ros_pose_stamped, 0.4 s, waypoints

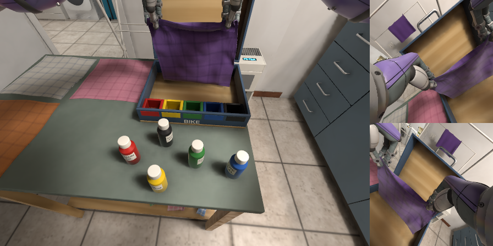R 664 -63 234, 18 5 -98, 94 28 19, 0, tips 15 37 126, 20 52 126, 4 51 126, -13 47 122. L 660 124 227, 18 -2 -98, -98 10 -18, 0, tips 15 -36 125, 21 -51 126, 5 -50 125, -12 -47 121. Base. Head 5 52. Camera 190 7 392, 61 5 -79, 9 -100 0
right_pose: {position: {x: 0.6640, y: -0.0629, z: 0.2336}, orientation: {x: 0.597, y: 0.797, z: 0.076, w: 0.057}}
right_gripper: {position: 0.0000}
right_thumb: {thumb_x: 0.0148, thumb_y: 0.0371, thumb_z: 0.1255}
right_index: {index_x: 0.0200, index_y: 0.0519, index_z: 0.1261}
right_middle: {middle_x: 0.0037, middle_y: 0.0509, middle_z: 0.1259}
right_ring: {ring_x: -0.0128, ring_y: 0.0471, ring_z: 0.1216}
left_pose: {position: {x: 0.6596, y: 0.1243, z: 0.2274}, orientation: {x: -0.668, y: 0.739, z: -0.068, w: 0.061}}
left_gripper: {position: 0.0000}
left_thumb: {thumb_x: 0.0154, thumb_y: -0.0364, thumb_z: 0.1252}
left_index: {index_x: 0.0206, index_y: -0.0513, index_z: 0.1259}
left_middle: {middle_x: 0.0046, middle_y: -0.0503, middle_z: 0.1252}
left_ring: {ring_x: -0.0121, ring_y: -0.0471, ring_z: 0.1212}
base: {forward: 0.0000, left: 0.0000, turn_left: 0.000}
head: {pan: 0.088, tilt: 0.907}

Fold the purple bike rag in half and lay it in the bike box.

right_pose: {position: {x: 0.6652, y: -0.0528, z: 0.2376}, orientation: {x: 0.597, y: 0.796, z: 0.076, w: 0.060}}
right_thumb: {thumb_x: 0.0173, thumb_y: 0.0595, thumb_z: 0.1174}
right_index: {index_x: 0.0195, index_y: 0.0375, index_z: 0.1209}
right_middle: {middle_x: 0.0043, middle_y: 0.0445, middle_z: 0.1228}
right_ring: {ring_x: -0.0128, ring_y: 0.0470, ring_z: 0.1216}
left_pose: {position: {x: 0.6442, y: 0.1279, z: 0.2124}, orientation: {x: -0.669, y: 0.737, z: -0.071, w: 0.063}}
left_gripper: {position: 0.0010}
left_thumb: {thumb_x: 0.0167, thumb_y: -0.0573, thumb_z: 0.1172}
left_index: {index_x: 0.0195, index_y: -0.0380, index_z: 0.1207}
left_middle: {middle_x: 0.0048, middle_y: -0.0454, middle_z: 0.1229}
left_ring: {ring_x: -0.0120, ring_y: -0.0478, ring_z: 0.1211}
base: {forward: 0.0001, left: -0.0003, turn_left: 0.000}
head: {pan: 0.089, tilt: 0.907}
